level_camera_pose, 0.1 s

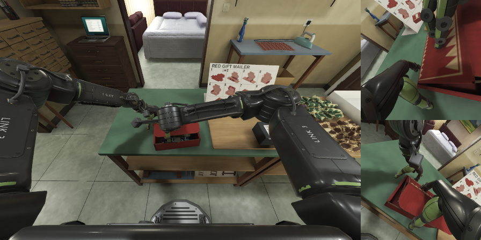R -55 445 328, 0 100 1, -12 -1 99, 96, tips 14 -11 123, 24 105 124, 6 106 125, -10 40 64, -21 39 58. L -136 539 445, -1 99 -11, -74 -8 -67, 96, tips 15 10 123, 24 -104 125, 6 -104 125, -10 -40 66, -22 -40 59. Base. Head 0 49. Camera 1402, 0 75 66, 100 0 0
R486611332500600501488499599096t500500500i500500500m500500500r500500500l500500500 L466635361499599489426492433096t500500500i500500500m500500500r500500500l500500500 B500500500 E500500

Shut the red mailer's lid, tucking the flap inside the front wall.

R486612331500600498488502599096i500496501m500498500 L467635360499599489426492433096
